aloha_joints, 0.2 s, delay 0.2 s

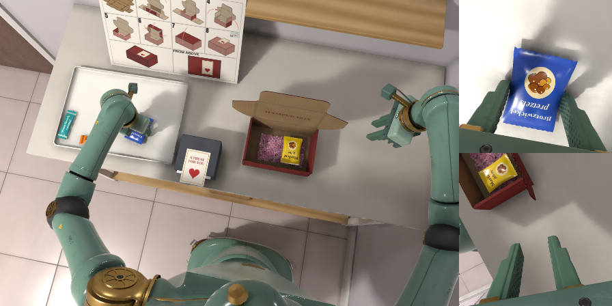R joints 62 31 -34 80 121 -138 8, 549 -234 1012, -1 30 -95, 97 -24 -8, 29. L joints 32 46 -26 81 85 -109 35, 470 423 820, 2 0 -100, -20 -98 0, 57. Torso joints 358. Base. Camera 217 68 1923, 21 5 -98, 21 -98 -1
[0.552, 0.802, -0.458, 1.418, 1.488, -1.895, 0.607, 0.52, 1.079, 0.548, -0.599, 1.400, 2.103, -2.400, 0.140, 0.27, 0.358, 0.000, 0.000, 0.000]

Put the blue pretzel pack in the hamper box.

[0.596, 0.868, -0.463, 1.517, 1.623, -2.018, 0.725, 0.38, 1.080, 0.548, -0.599, 1.399, 2.103, -2.400, 0.140, 0.27, 0.358, 0.000, 0.000, 0.000]
